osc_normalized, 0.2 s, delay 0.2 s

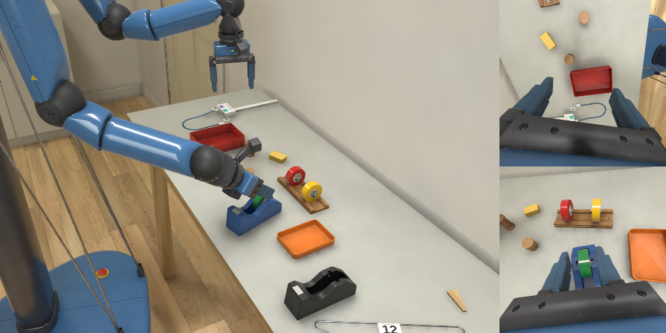R 561 -267 891, 66 37 -65, 49 -87 0, 42. L 553 40 1034, 3 -3 -100, -100 7 -3, 94. Base. Camera 296 -1162 1578, 21 80 -56, 97 -24 2

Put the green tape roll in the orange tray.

[0.002, 0.000, -0.008, 0.003, 0.001, 0.001, 0.96, 0.000, 0.000, 0.000, 0.000, 0.000, 0.000, -1.00, 0.000, 0.000, 0.000]
